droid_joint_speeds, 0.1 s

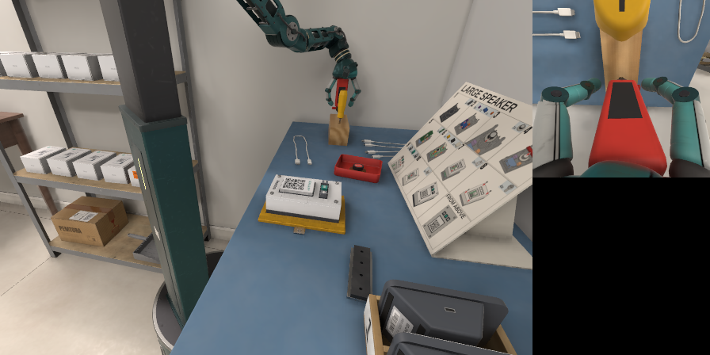R joints -4 43 50 -40 -88 -98, 613 -31 984, -2 -1 -100, -21 98 -1, 66, tips 0 -42 153, 37 21 152, -34 20 152. Torso joints 825. Base. Camera -290 -746 1239, 52 71 -48, 81 -59 0

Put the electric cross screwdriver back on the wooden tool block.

[0.00, -0.01, 0.02, 0.00, -0.01, -0.01, 0.56, 0.000, 0.000, 0.000, 0.000, 0.000, 0.000, 0.000, 0.000, 0.000, 0.000, 0.000, 0.000, 0.00]
